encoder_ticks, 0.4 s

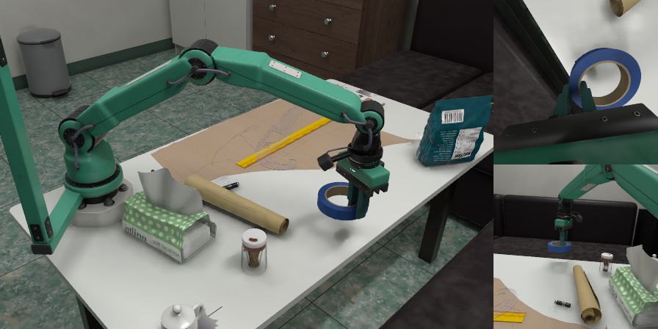R joints 11 53 56 71 -41, 610 -118 599, 0 0 -100, -50 87 0, 18. Camera 406 -965 1230, -3 85 -53, 100 4 0
2173,2651,2685,2854,1583,18

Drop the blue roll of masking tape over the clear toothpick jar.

2246,2492,2895,2804,1510,0
